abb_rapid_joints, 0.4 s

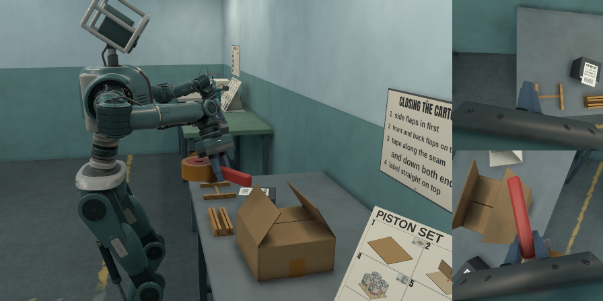R joints 106 84 -110 126 -115 89 97, 386 -421 262, 24 -34 -91, -81 -59 1, 22. L joints 56 62 -51 124 -119 84 44, 472 247 284, 48 -9 -87, -18 -98 0, 0. Torso joints 451. Base. Camera 252 -1519 667, 12 95 -28, 99 -13 -1
T_ROB_R: MoveAbsJ [106.3,84.2,-109.8,126.4,-115.1,89.3,96.8], vmax, fine, tool0;
T_ROB_R: g_MoveTo 21.9;
T_ROB_L: MoveAbsJ [56.1,61.5,-50.5,123.7,-118.8,84.4,43.7], vmax, fine, tool0;
T_ROB_L: g_MoveTo 0.0;
Set_torso [450.5];
Set_base [0.0,0.0,0.0];

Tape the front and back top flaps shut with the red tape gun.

T_ROB_R: MoveAbsJ [106.5,84.0,-109.6,126.3,-114.4,89.7,96.7], vmax, fine, tool0;
T_ROB_R: g_MoveTo 0.0;
T_ROB_L: MoveAbsJ [56.0,61.8,-50.4,123.8,-118.7,84.2,43.6], vmax, fine, tool0;
Set_base [6.7,-58.4,-0.1];
